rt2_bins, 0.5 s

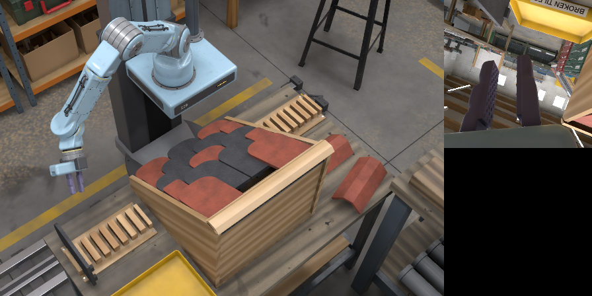R 333 -561 200, 71 -35 -62, 1 88 -48, 20. Base. Camera 1329 -858 1723, -44 39 -81, 64 77 2

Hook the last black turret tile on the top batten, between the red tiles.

0 124 71 96 201 127 129 185 128 128 128
